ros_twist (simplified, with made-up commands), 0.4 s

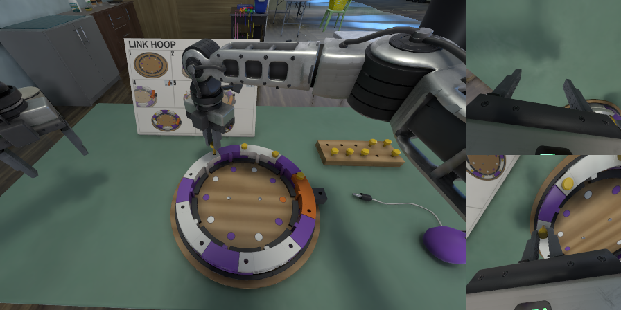R 468 67 89, 0 0 -100, -53 -85 0, 17. L 361 391 130, 0 0 -100, 69 -72 0, 83. Base. Head 2 47. Camera 120 2 416, 68 2 -73, 3 -100 0

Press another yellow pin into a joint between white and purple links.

right_twist: {linear: {x: -0.001, y: 0.002, z: -0.072}, angular: {x: 0.00, y: 0.00, z: 0.00}}
right_gripper: {position: 0.000}
left_twist: {linear: {x: 0.000, y: 0.000, z: 0.000}, angular: {x: 0.00, y: 0.00, z: 0.00}}
left_gripper: {position: 0.083}
cmd_vel: {linear: {x: 0.000, y: 0.000}, angular: {z: 0.000}}
head: {pan: 0.00, tilt: 0.00}
